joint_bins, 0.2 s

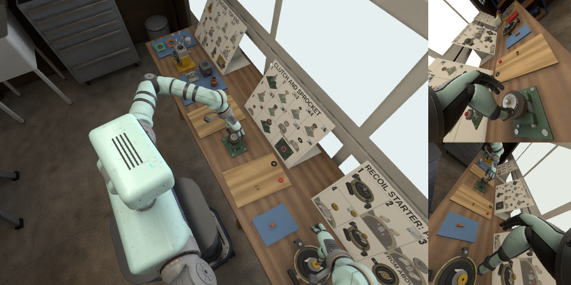R joints 33 84 -15 111 134 -84 -6, 412 -310 1133, 0 0 -100, 47 88 0, 81, tips 13 -10 103, 18 89 104, 3 90 105. L joints 39 75 -45 115 106 -56 -7, 419 229 991, 1 -3 -100, -47 88 -3, 42, tips 13 -12 105, 20 -66 106, 5 -66 105. Torso joints 330. Base. Camera 141 -257 1950, 16 45 -88, 90 -44 -6

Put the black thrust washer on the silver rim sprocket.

128 128 128 128 128 128 128 255 128 128 128 128 128 128 128 128 128 134 133 131 131 136 123 132 132 128 128 128 128 128 128 128 128 128 128 128 128 128
